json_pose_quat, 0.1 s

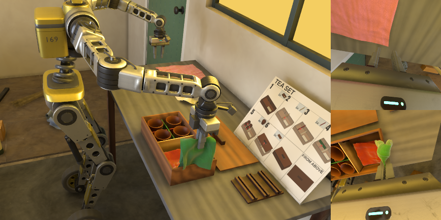R 352 -628 168, 0 0 -100, 4 -100 0, 3. L 512 302 82, 0 0 -100, -100 -2 0, 32. Base. Camera -58 -1337 803, 31 79 -53, 94 -32 7
{"right": {"position": [0.352, -0.628, 0.168], "rotation": [0.001, -1.000, -0.022, 0.002], "gripper": 0.003}, "left": {"position": [0.512, 0.302, 0.082], "rotation": [0.000, -0.714, 0.700, 0.001], "gripper": 0.032}, "base": [0.000, 0.000, 0.000]}

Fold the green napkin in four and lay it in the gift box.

{"right": {"position": [0.352, -0.646, 0.147], "rotation": [-0.001, -1.000, -0.022, 0.002], "gripper": 0.000}, "left": {"rotation": [0.000, -0.714, 0.701, 0.002]}}
